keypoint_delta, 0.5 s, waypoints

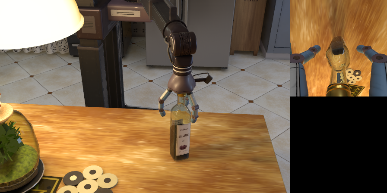R 107 666 985, 0 100 -1, -39 0 -92, 104, tips 0 -60 147, 52 30 147, -52 30 147. Camera 867, -1 52 85, 100 2 0

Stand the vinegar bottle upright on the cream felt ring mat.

R500491498503499505498500497t500500500i500500500m500500500
